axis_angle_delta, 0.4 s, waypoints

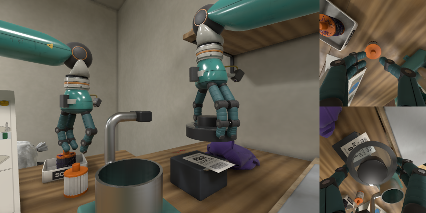R 548 17 1038, 1 -1 -100, -88 -48 -1, 101, tips 0 -61 146, 12 58 146, -12 57 146. L 497 350 979, 0 1 -100, -9 -100 -1, 30, tips 0 24 145, 12 -23 147, -12 -23 146. Base. Head 17 0. Camera 193 27 1083, 95 30 0, 30 -95 0

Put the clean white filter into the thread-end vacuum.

right position: 0.0 0.0 0.1; rotation: -0.02 -0.99 -0.14 0.1; gripper: 8.6; thumb: 0.0 2.7 0.1; index: 0.0 -2.4 0.0; middle: 0.0 -2.3 0.0
left position: -0.2 -0.3 0.1; rotation: -0.86 0.49 -0.11 0.3; gripper: 2.9; thumb: 0.0 0.0 0.0; index: 0.0 0.0 0.0; middle: 0.0 0.0 0.0
base: 0.0 0.0 0.0
head: 0.0 -0.1
